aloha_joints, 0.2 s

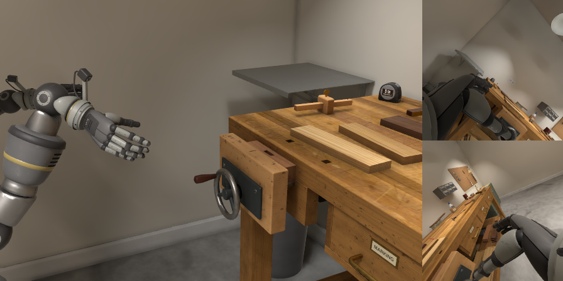R joints 35 1 -8 140 137 96 -74, 588 -266 1020, 93 -3 -38, -9 -99 -14, 81, tips 13 -10 103, 18 89 104, 3 90 105, -11 90 102, -24 88 86. L joints -11 36 19 138 90 -12 39, 506 229 1004, 47 -88 4, -87 -47 -13, 81, tips 13 10 103, 18 -89 104, 3 -89 105, -11 -90 102, -24 -88 86. Torso joints 177. Camera 365 -1137 1335, 38 86 -35, 91 -41 -1
[-0.188, 0.636, 0.332, 2.401, 1.576, -0.217, 0.680, 1.00, 0.013, 0.010, 0.103, 0.018, -0.089, 0.104, 0.003, -0.089, 0.105, -0.011, -0.090, 0.102, -0.024, -0.088, 0.086, 0.610, 0.023, -0.139, 2.447, 2.388, 1.670, -1.299, 1.00, 0.013, -0.010, 0.103, 0.018, 0.089, 0.104, 0.003, 0.090, 0.105, -0.011, 0.090, 0.102, -0.024, 0.088, 0.086, 0.177]

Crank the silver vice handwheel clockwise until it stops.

[-0.188, 0.636, 0.331, 2.400, 1.576, -0.217, 0.680, 1.00, 0.013, 0.010, 0.103, 0.018, -0.089, 0.104, 0.003, -0.089, 0.105, -0.011, -0.090, 0.102, -0.024, -0.088, 0.086, 0.578, -0.010, -0.146, 2.385, 2.484, 1.649, -1.287, 1.00, 0.013, -0.010, 0.103, 0.018, 0.089, 0.104, 0.003, 0.090, 0.105, -0.011, 0.090, 0.102, -0.024, 0.088, 0.086, 0.177]
